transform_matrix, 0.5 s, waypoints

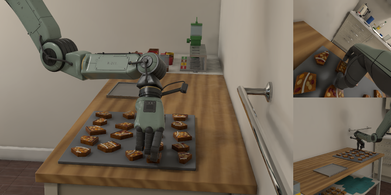R 537 -480 19, 0 0 -100, -22 -97 0, 31, tips 21 22 131, 22 91 132, 7 53 90, -13 49 80. Base. Camera 331 -1643 513, 15 95 -26, 99 -15 1
matrix: 0.974 -0.225 -0.001 0.537 -0.225 -0.974 0.000 -0.480 -0.001 0.001 -1.000 0.019; gripper: 0.031; thumb: 0.021 0.022 0.131; index: 0.022 0.091 0.132; middle: 0.007 0.053 0.090; ring: -0.013 0.049 0.080
base: 0.000 0.000 0.000

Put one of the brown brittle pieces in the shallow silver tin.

matrix: 0.974 -0.225 -0.001 0.536 -0.225 -0.974 -0.001 -0.480 -0.001 0.001 -1.000 0.019; gripper: 0.023; thumb: 0.022 0.025 0.128; index: 0.022 0.084 0.130
